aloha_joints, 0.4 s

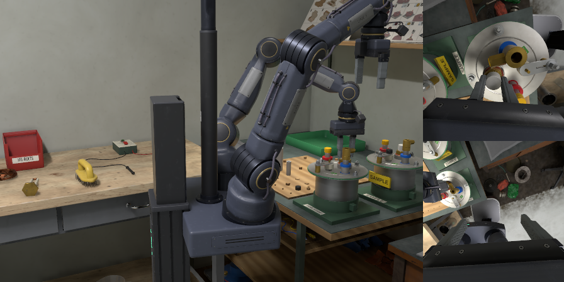R joints -18 17 16 59 -23 114 25, 412 -162 496, 0 0 -100, 0 -100 0, 110. L joints -21 35 0 89 -20 65 -63, 486 84 208, 0 0 -100, -100 7 0, 30. Torso joints 565. Base. Camera -293 -1360 655, 19 95 -25, 98 -20 -1
[-0.371, 0.608, -0.006, 1.545, -0.354, 1.137, -1.105, 0.27, -0.312, 0.296, 0.274, 1.027, -0.408, 1.997, 0.444, 1.00, 0.565, 0.000, 0.000, 0.000]

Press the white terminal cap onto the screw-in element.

[-0.364, 0.621, -0.007, 1.553, -0.357, 1.118, -1.106, 0.00, -0.312, 0.302, 0.274, 1.019, -0.410, 2.000, 0.442, 1.00, 0.565, 0.000, 0.000, 0.000]
